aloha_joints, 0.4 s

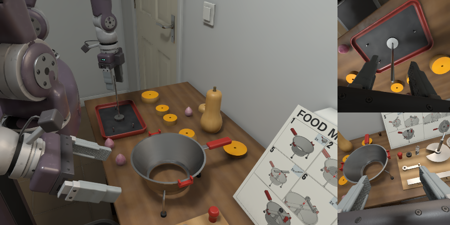R joints 124 6 49 137 65 51 -10, 166 -313 234, 84 -2 -55, -5 -100 -5, 94. L joints 5 16 24 136 11 2 -58, 292 208 169, 3 0 -100, 67 74 2, 58. Torso joints 765. Base. Camera 138 -673 574, 33 78 -52, 92 -39 0
[0.089, 0.283, 0.413, 2.379, 0.187, 0.033, -1.011, 0.62, 2.163, 0.097, 0.860, 2.391, 1.136, 0.892, -0.170, 1.00, 0.765, 0.000, 0.000, 0.000]

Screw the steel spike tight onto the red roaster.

[0.086, 0.369, 0.284, 2.451, 0.555, 0.010, -0.495, 0.62, 2.164, 0.098, 0.861, 2.389, 1.136, 0.891, -0.171, 1.00, 0.765, 0.000, 0.000, 0.000]
